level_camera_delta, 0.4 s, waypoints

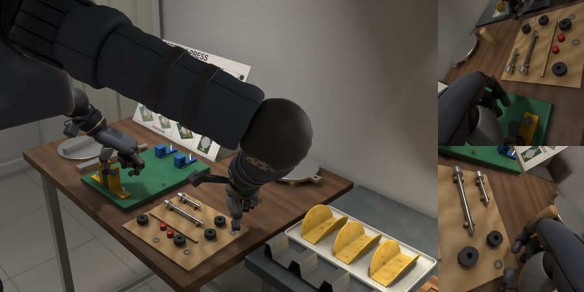R 37 660 905, 0 100 0, -3 0 100, 12, tips 17 27 105, 18 65 107, 6 43 73, -10 40 65, -21 39 59. L -239 623 1044, 0 100 0, -100 0 0, 13, tips 18 -27 106, 18 -67 107, 6 -43 74, -10 -40 66, -21 -39 59. Base. Camera 699, 0 46 89, 100 0 0

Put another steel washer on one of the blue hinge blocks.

R499522500500500500501t500500501i499502501m500500501r500500500l500500501 L500500500500500500501t500500501i500500500m500500500r500500499l500500500
